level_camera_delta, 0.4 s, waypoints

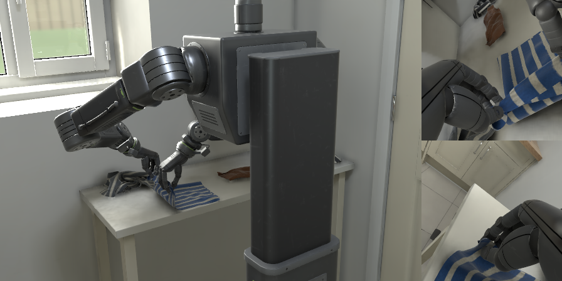R -142 547 1324, -5 100 -2, -92 -5 -38, 0, tips 13 38 103, 20 49 106, 3 48 106, -11 42 103, -24 43 92. L -215 544 1438, 8 99 7, -76 11 -64, 0, tips 14 -37 102, 19 -50 106, 4 -48 105, -11 -43 102, -23 -45 92. Base. Camera 1420, -1 29 96, 100 3 0

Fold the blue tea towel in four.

R511487505t502515493i498487495m501494497r500499500l500500500 L515486507501501498500t501486494i498512495m500505498r500500500l500500500
